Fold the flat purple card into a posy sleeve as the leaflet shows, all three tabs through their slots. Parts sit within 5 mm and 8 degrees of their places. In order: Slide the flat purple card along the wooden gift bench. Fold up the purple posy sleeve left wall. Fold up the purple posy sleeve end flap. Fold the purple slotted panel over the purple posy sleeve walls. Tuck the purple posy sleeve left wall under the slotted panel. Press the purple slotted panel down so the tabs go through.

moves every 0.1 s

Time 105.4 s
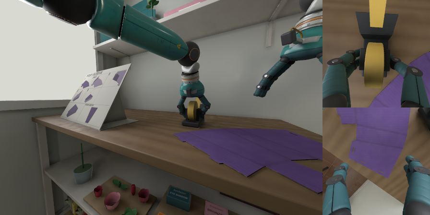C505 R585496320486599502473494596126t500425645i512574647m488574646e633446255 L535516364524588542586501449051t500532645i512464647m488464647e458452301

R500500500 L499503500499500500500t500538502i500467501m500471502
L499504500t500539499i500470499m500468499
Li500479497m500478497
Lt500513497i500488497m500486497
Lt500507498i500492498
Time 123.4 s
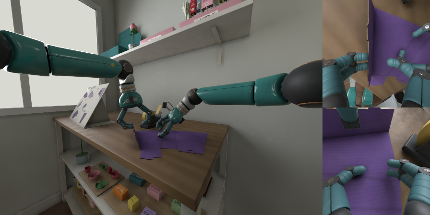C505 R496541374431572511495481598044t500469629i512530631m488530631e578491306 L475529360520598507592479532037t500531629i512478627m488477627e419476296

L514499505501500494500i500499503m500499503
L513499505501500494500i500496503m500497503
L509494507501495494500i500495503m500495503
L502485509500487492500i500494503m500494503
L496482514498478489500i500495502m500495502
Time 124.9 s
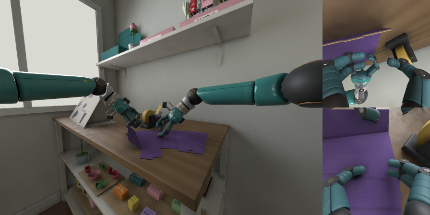C505 R496540374431572511495481598044t500469629i512530631m488530631e578491306 L472529380565566537471477593044t500531629i512470631m488470631e408493289

L498525513490486484500
L502522510494492491500
L502517505
Rt500492505 L500516502
L499517501500500500500
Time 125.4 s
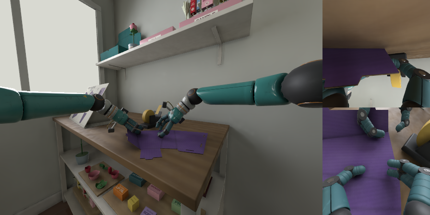C505 R496540374431572511495480598044t500469630i512530631m488530631e578491306 L473539384570559541455492589044t500531629i512470630m488470631e413499288

L499517501
L498517501i500500502
Li500499504
hold
Li500499505
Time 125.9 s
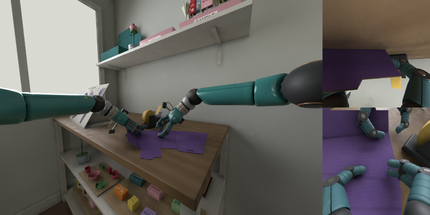C505 R496541374431572511496480598043t500470630i512530631m488530631e578492307 L473539384571558540455493589044t500531629i512471628m488470631e414500289

R499509500t500491505
R501500501 L498518501i500498506
R501491491501500494500t500490504 L498519501
R501483475501501485500t500493502e518467501 Li500498506
R500480460501502477500t500502498 Li500498507
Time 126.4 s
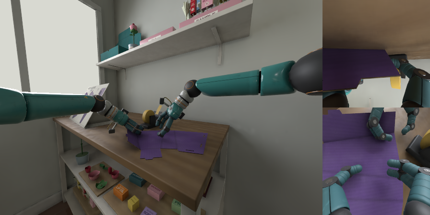C505 R497535366443581513493480598052t500461634i512530631m488530631e582485307 L473539384571558540455494589044t500531629i512470628m488470631e414500289

R498484448501502474500t500507496
R496491443500502474500t500507496 Li500498507
R494496442499503476500t500505497 Li500497507
R491502441498502478500e476478507 Li500497507
R489509442498501479500e466484508
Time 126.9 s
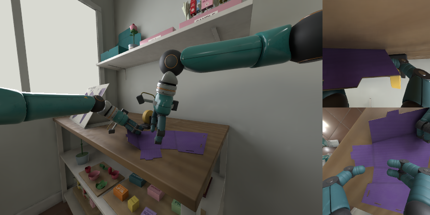C505 R495532334484598515489483598044t500468629i512530631m488530631e579468309 L473539384571558540455494589044t500531629i512471629m488470631e414500289

R489515454499501483500 Li500496508
R490520474499501489500
R494518489498501494500
R497510498
hold
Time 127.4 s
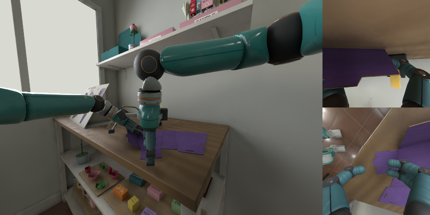C505 R492539323499599514488486598044t500469629i512530631m488530631e566468312 L473539384571558540455494589044t500531629i512470630m488470631e414500289

Li500495507
hold
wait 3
R500503504 Li500494507
R500503505
hold
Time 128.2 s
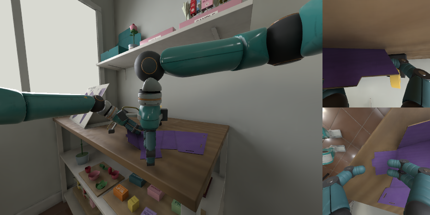C505 R492539324498599514488486598044t500469629i512530631m488530631e566468312 L472539384571558540455494589044t500531629i512470630m488470631e414499289

hold
hold
R499504503
R498507506
R499509507500501500500 Li500493508
R499509506
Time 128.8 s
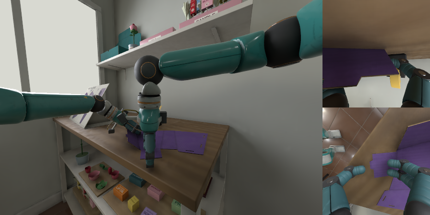C505 R491542325498599514488486598044t500469629i512530631m488530631e566470312 L472539384571558540455494589044t500531629i512470630m488470631e414499289

R500508505
R500506506
R500506508t500500501 Li500493507
R500504510
R500503510t500500502
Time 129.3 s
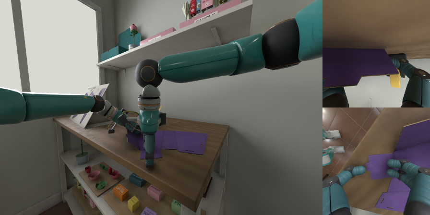C505 R491542328498599514489486598044t500469628i512530631m488530631e565471312 L472539384571558540455494589044t500531629i512470631m488470631e414499289

R500503509
R500503507
R500503507
R500503507
Rt500503501 Li500492506
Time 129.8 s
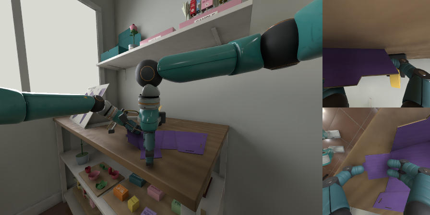C505 R491542329498599513488487598047t500466630i512530631m488530631e565471312 L472539384571558540455493589044t500531629i512470630m488470631e414500289

Rt500505501
hold
Rt500506500
Rt500506500
R500503506t500507500
R500502506
R500500506t500508499
R500497506t500508498
R500494507 Li500492507
R499491508t500508497
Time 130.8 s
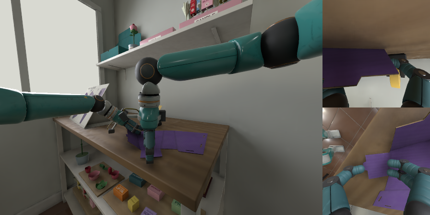C505 R491540329499599513488487598046t500467632i512530631m488530631e565470312 L472539384571558540455493589044t500531629i512470630m488470631e414499289

R499490509t500509497
R499488511t500509496 Li500491506
R499488513t500509496
R499488516t500509496 Li500489506
R498489519
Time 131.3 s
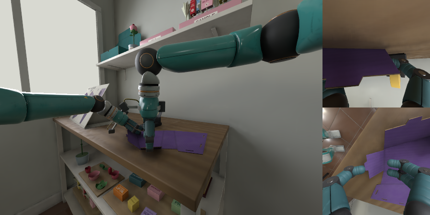C505 R490533332498599513488487598044t500469629i512530631m488530631e564466312 L472539384571558541455493589044t500531629i512471630m488470631e414500289

R498491521t500508498
R498494522
R498497522502501500500t500502502 Li500489506
R498498521505501501500t500499503 Li500489507
R499499520507503502500t500496504
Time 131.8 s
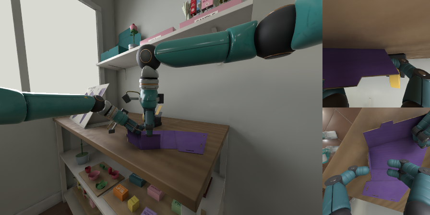C505 R489528341498599517489483598036t500477626i512530631m488530631e563464312 L473539384571558540455493589044t500531629i512470630m488470631e414499289

R499501521507505502500t500495504 Li500489507
R499505521507505502500t500494504e499499500
R500510519507505502500t500494503
R500514517507506502500t500493503 Li500488507
R501517515507506502500t500492503
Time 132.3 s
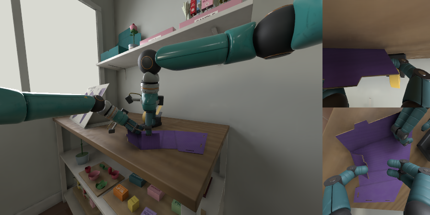C505 R489530351497595530500470595040t500473629i512530631m488530631e562465312 L472539384571558540455493589044t500531629i512470630m488470631e414499289

R501517513507506503500t500492503
R500513513507505503500t500496501
R500512511506504503500
R500511509505503502500
R501509506503502501500t500501499
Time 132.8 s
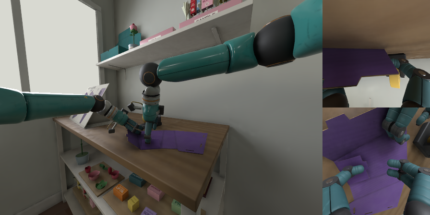C505 R489536356495591541509460591047t500466631i512530631m488530631e563469312 L472539384571558540455493589044t500531629i512470630m488470631e414499289

R500506504
R500500501499499500500t500502499 Li500488507
R500492496496497498500
R500487490493495497500t500502499
R499487485491493496500
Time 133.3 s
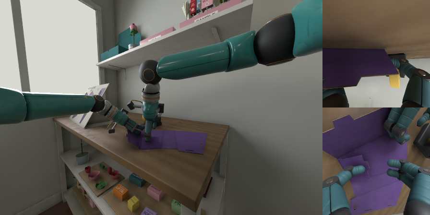C505 R489534354495593537505463593045t500468630i512530631m488530631e563468312 L472539384571558540455493589044t500531629i512470630m488470631e414499289

R504487479491490496500e506485499
R511484472493484495500e516484498
R523486475495478495500e529488496
R533493487495473496500e539493493
R543500499495470497500e545497490
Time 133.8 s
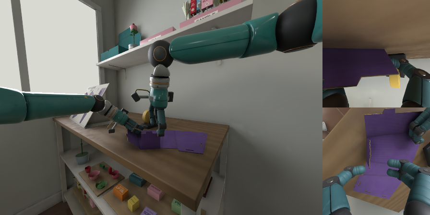C505 R498527342494597524471475592044t500469629i512530631m488530631e574461310 L472539384571558540455493589044t500531629i512470630m488470631e414499289

R551505507495468497500e549501486
R557507511495469497500e548503483 Li500488507
R559507514496470497500e542502482
R559512516497471497500e538504481
R557518518497472498500e531508483
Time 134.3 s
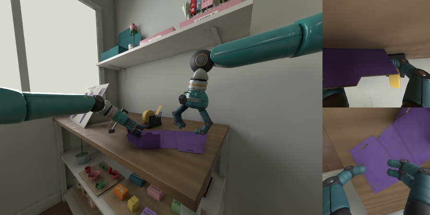C505 R528530346488599511424484564044t500469629i512530631m488530631e598462301 L472539384571558540455493589045t500531629i512470630m488470631e414499289

R545523518498478499500e518510490
R526525515499487499500
R510520511500494499500
hold
Li500487508
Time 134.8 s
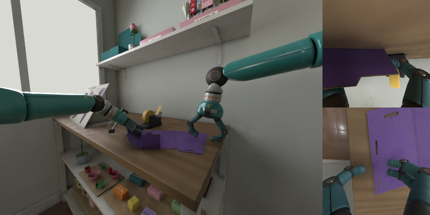C505 R542539352487599507412486545044t500469629i512530631m488530631e603467298 L472539384571558540455493589045t500531629i512470630m488470631e414499289

hold
hold
R500502502
hold
R499504502
R498507501499499500500
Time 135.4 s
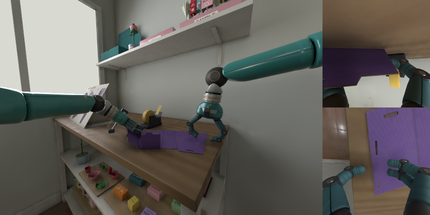C505 R541540352488599507412486545044t500469629i512530631m488530631e603467299 L472539384571558540455493589045t500531629i512470631m488470631e414499289

R497509501 Li500487507
R496508503
R495506504
R494504505
R494503505
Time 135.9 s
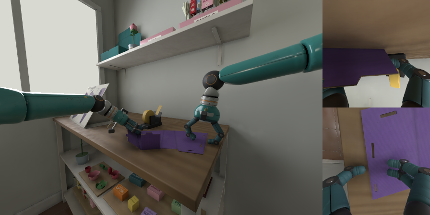C505 R539542352488599506412486545044t500469629i512530631m488530631e601469300 L472539384571558540455493589045t500531629i512470631m488470631e414499289

R495503505t500500501
R495503504
R496502504
R497503503
R498503503
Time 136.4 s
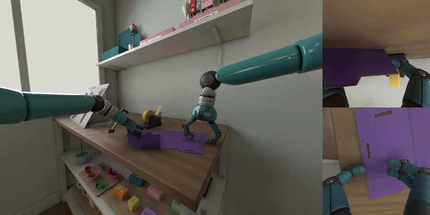C505 R537542353488599506412487545045t500468629i512530631m488530631e599469301 L472539384571558541455493589044t500531629i512470631m488470631e414499289

Rt500501501
Rt500502501
hold
R498502503
R497500503
R497498503t500503500
R497496503
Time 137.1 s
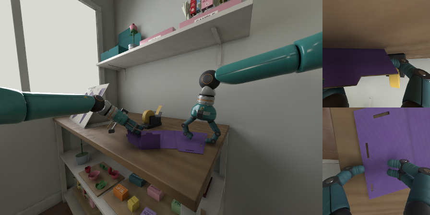C505 R537541353488599506412487545047t500466631i512530631m488530631e598469301 L472539384571558540455493589045t500531629i512470631m488470631e414499289

R497492503t500505499
R496489503500500499500t500506498 Li500487506
R495487503499500498500
R494486503498499497500
R492484503498499497500t500507497
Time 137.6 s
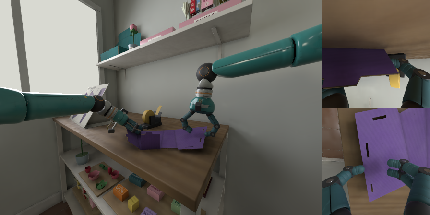C505 R536535354492600504411491545047t500466631i512530631m488530631e596466302 L472539384571558540455493589045t500531629i512470630m488470631e414499289

R489483503498500496500
R486481503t500508497
R482480503499500499500t500508497
R479481504500499502500t500508497 Li500487507
R477482504502499505500t500508497
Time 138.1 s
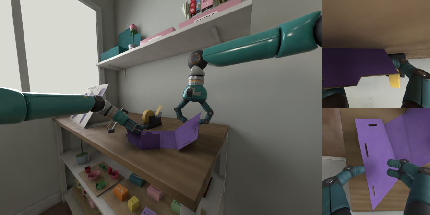C505 R529523354494600503411493545045t500468629i512530631m488530631e590462305 L472539384571558541455493589044t500531629i512470630m488470631e414499289

R475486505503500506500e493492502
R474489506503500507500
R475494506502499506500t500506501
R479498506501499504500t500503503
R487497504501500503500t500496503
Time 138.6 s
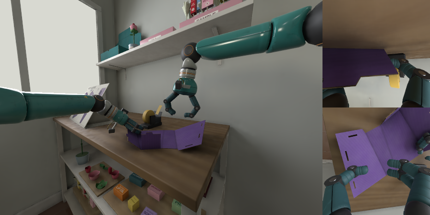C505 R517517355485599507412484544038t500475628i512530631m488530631e586460306 L472539384571558540455493589045t500531629i512469630m488470631e414499289

R494498503t500494502
hold
hold
hold
R513503500
R525505497
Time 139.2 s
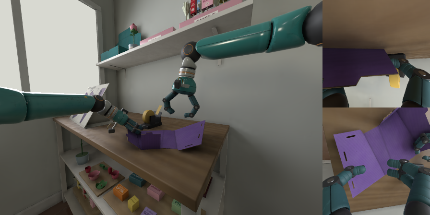C505 R518517355484598508412482544044t500469630i512530631m488530631e587460306 L472539384571558540455493589045t500531629i512469630m488470631e414499289

R534507495
R536511495
R534519496
R529525498
R518526500e511506494
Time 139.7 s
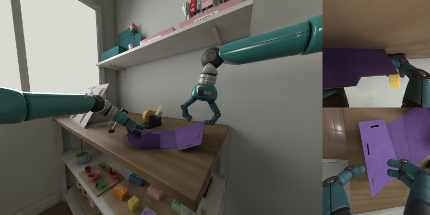C505 R536525352484598508412482544044t500469630i512530631m488530631e602463299 L472539384571558540455493589045t500531629i512470630m488470631e414499289

R507522502
R501513502
hold
hold
hold
R497503503
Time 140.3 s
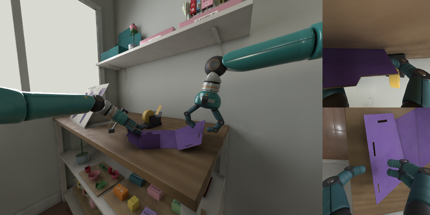C505 R538530352484598508412482544044t500469630i512530631m488530631e603464298 L472539384571558540455493589045t500531629i512470630m488470631e414499289

R495504504
R495504504500499500500
R496503504
R496503504
R496503504
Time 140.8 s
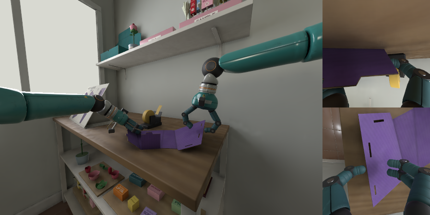C505 R536531353484598508412482543044t500469630i512530631m488530631e601465300 L472539384571558540455493589045t500531629i512470630m488470631e414499289

R496500504
R496497503
R494493503
R492490503 Li500487508
R488487503
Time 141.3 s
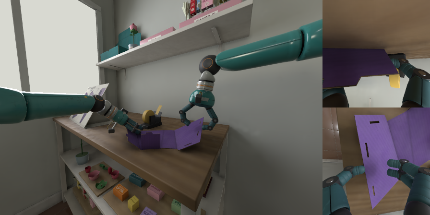C505 R533528354484598508412482543045t500468630i512530631m488530631e599464301 L472539384571558540455493589045t500531629i512470630m488470631e414499289

R485486503
R482486504t500502500
R480488504
R478491504t500503500
R478494504 Li500486507
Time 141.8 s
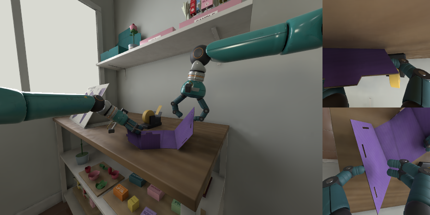C505 R524520355484598508412482543045t500468629i512530631m488530631e592461304 L472539384571558541455493589044t500531629i512470631m488470631e414499289

R481496504
R485496504
R491499503t500501500e493495502
Re497497501
hold
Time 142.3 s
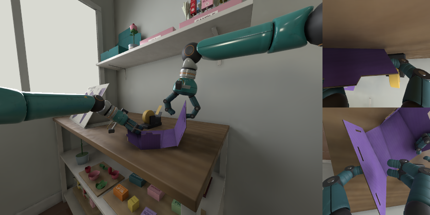C505 R518518355484598508412482543043t500470629i512530631m488530631e587460306 L472539384571558540455493589045t500531629i512470631m488470631e414499289

R500502502
hold
hold
R475482501505496503500t500495505i500508508m500508508
R450466500511493505500t500487514i500516516m500516516
R440473497513491506500t500471516i500523514m500523514e475488506
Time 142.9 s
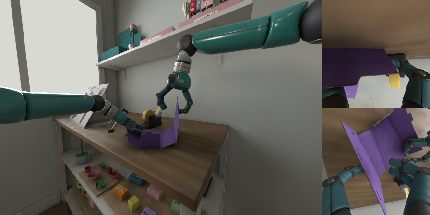C505 R507510355480597515410475537057t500464636i512538639m488538639e582457307 L472539384571558540455493589045t500531629i512470631m488470631e414499289

R446494495513491506500t500471510e480497505
R458511494514491506500t500479503i500510502m500510502e489507504
R470521493515492506500t500490499e499512502 Li500487506
R487523493515492506500t500499499
R504520493514492505500t500505499
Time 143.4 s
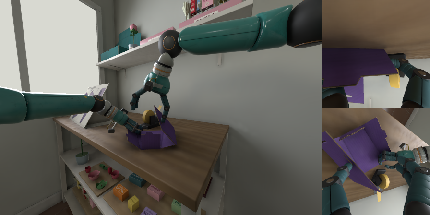C505 R487514351466587536410459513104t500434645i512556647m488556647e579460309 L472539384571558540455493589045t500531629i512469631m488470631e414499289

R518519493508495503500t500507500
R526520494t500506500
R530524494t500505500
R529528494t500504500
R520523496t500503500
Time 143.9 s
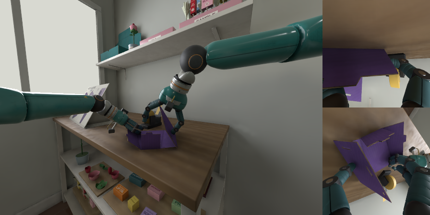C505 R500525347462583540410456506095t500443645i512556647m488556647e594466304 L472539384571558540455493589045t500531629i512470630m488470631e414499289

R510515500t500502500
R504507502 Li500487507
R503501502
R502492502e501491499
R499484502
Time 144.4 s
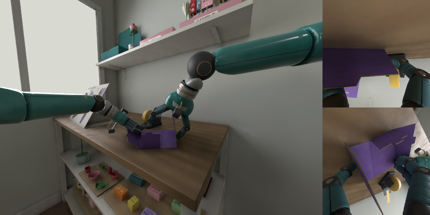C505 R503527346462583540410456506094t500444645i512556647m488556647e597466302 L472539384571558540455493589045t500531629i512470630m488470631e414499289

R490482503t500500501
R480484503
R475488504
R475492503
R479496503
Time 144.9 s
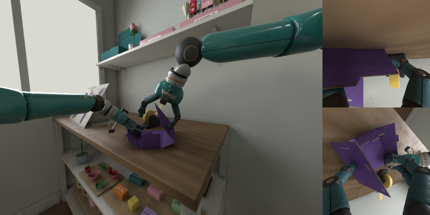C505 R494518347462583540410456506096t500442645i512556647m488556647e589463306 L472539384571558540455493589045t500531629i512470630m488470631e414499289

R482499503
R483501504
R484503503
R491505503
R497505502
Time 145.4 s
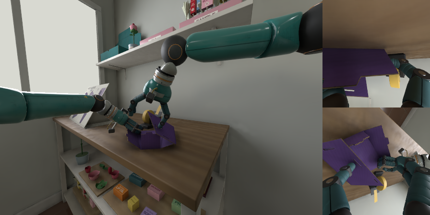C505 R486518347463584540410457506097t500441645i512556647m488556647e581463308 L472539384571558541455493589045t500531629i512470630m488470631e414499289

Rt500504501
hold
hold
R503501503t500505501
R509498504
R520499503500501501500t500504500e520495493
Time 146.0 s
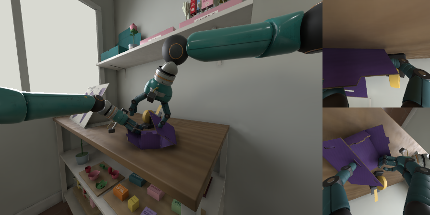C505 R488517348463584540410457506094t500444646i512556647m488556647e583463308 L472539384571558540455493589045t500531629i512470630m488470631e414499289

R529503501
R533510499
R532517499t500499500
R527522500t500498500
R520522501t500498500
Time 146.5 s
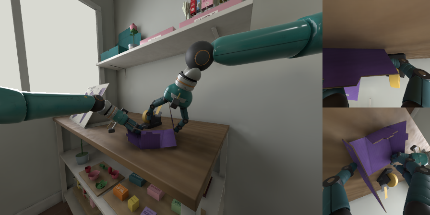C505 R504523346462583541410456507093t500446646i512556647m488556647e597464302 L472539384571558540455493589045t500531629i512470630m488470631e414499289

R512517502t500498500
R506511502t500498500
R502506502
hold
hold
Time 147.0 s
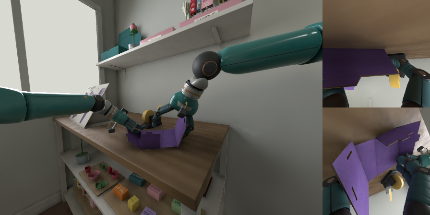C505 R507527346462583540410456507095t500443646i512556647m488556647e600466301 L472539384571558540455493589045t500531629i512470630m488470631e414499289

hold
R499508501500498505500
R498514501500496508500
R498513501500496508500
R496507502500496506500
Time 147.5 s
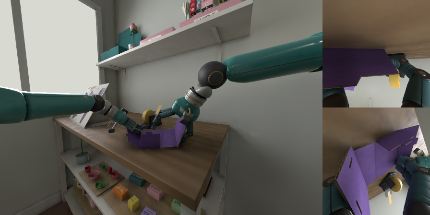C505 R506531346452579539415448502095t500443646i512556647m488556647e603470299 L472539384571558540455493589045t500531629i512470630m488470631e414499289

R493497501501496503500
R491491500502496500500e494492503
R489488500503496496500 Li500486508
R488489500503496493500t500502500
R487493499503496491500
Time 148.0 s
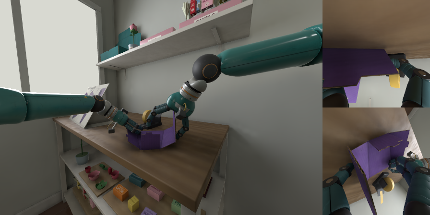C505 R501527345455580539412453494099t500440645i512556647m488556647e599467301 L472539384571558540455493589044t500531629i512470630m488470631e414499289

R486494500503496491500t500504500
R486495500502497492500t500505500
R487495501502499494500t500506501
R491497501501500497500t500507501
hold
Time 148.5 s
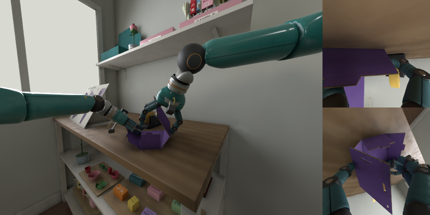C505 R497524345463583541407464489097t500441645i512556647m488556647e591464305 L472539384571558540455493589045t500531629i512469631m488470631e414499289

Rt500506501
Rt500506501
Li500487507
hold
hold
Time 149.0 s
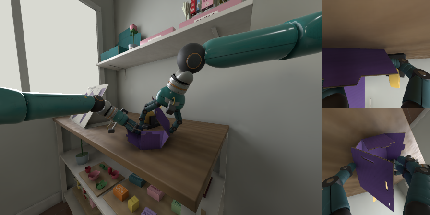C505 R497523345463583541407464489095t500443646i512556647m488556647e591464305 L472539384571558540455493589045t500531629i512470631m488470631e414499289

R490498500501496499500
R482494499502493497500t500504500
R480495500502494497500
R482497501501497499500
R484498504499502501500t500502500
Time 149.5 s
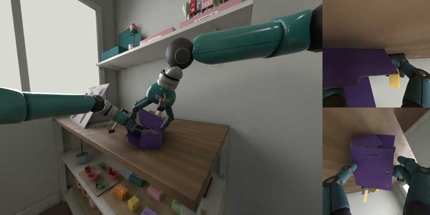C505 R488521344463583541407467481093t500446645i512556647m488556647e584462307 L472539384571558540455493589045t500531629i512470631m488470631e414499289

R485499507496507504500t500501500
R486497509495511506500
R489496510494512506500t500501500
R494497509494511506500t500501501
R500500508495510505500 Li500486506
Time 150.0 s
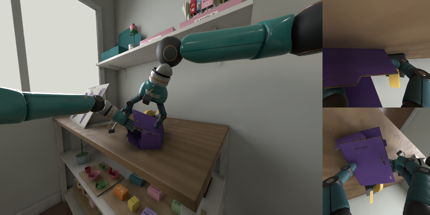C505 R483518348463584540409458503095t500444646i512556647m488556647e578464309 L472539384571558540455493589045t500531629i512470631m488470631e414499289

R504503505497506503500
R505505502
R504506501500500501500t500499500
hold
Rt500496499 Li500487506
